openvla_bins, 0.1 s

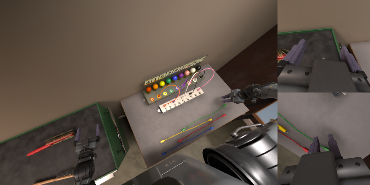R 702 57 810, -18 31 93, 25 -90 35, 26. L -304 222 598, -27 -66 70, 96 -14 25, 94. Base. Head -25 68. Camera 888, 0 -37 -93

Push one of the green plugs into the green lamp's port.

134 130 128 126 135 115 70 128 128 128 128 128 128 255 128 128 128 128 128
